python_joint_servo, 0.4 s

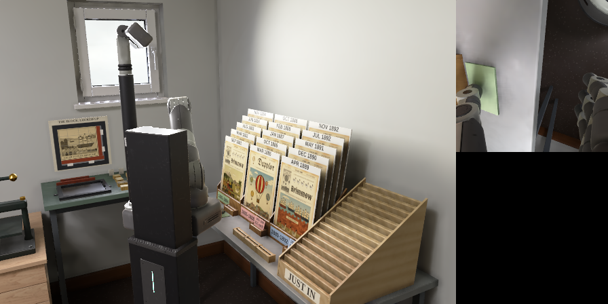R joints -43 50 -5 111 -58 22 -65, 524 252 -11, 30 -18 -94, -80 49 -35, 152, tips 0 -95 175, 30 91 178, 0 91 178, -30 90 178. Torso joints 721. Base. Camera -1078 -909 820, 82 52 -23, 53 -85 -3
arm.servo_j([-0.743, 0.869, -0.086, 1.941, -1.016, 0.392, -1.127])
arm.gripper.move(0.152)
arm.move_thumb(0.000, -0.095, 0.175)
arm.move_index(0.030, 0.091, 0.178)
arm.move_middle(0.000, 0.091, 0.178)
arm.move_ring(-0.030, 0.090, 0.178)
torso.move(0.721)
base.move(0.000, 0.000, 0.000)

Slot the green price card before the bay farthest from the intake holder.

arm.servo_j([-0.817, 0.858, -0.088, 1.977, -1.013, 0.393, -1.059])
arm.move_thumb(0.000, -0.091, 0.176)
arm.move_middle(0.000, 0.090, 0.178)
arm.move_ring(-0.030, 0.091, 0.178)
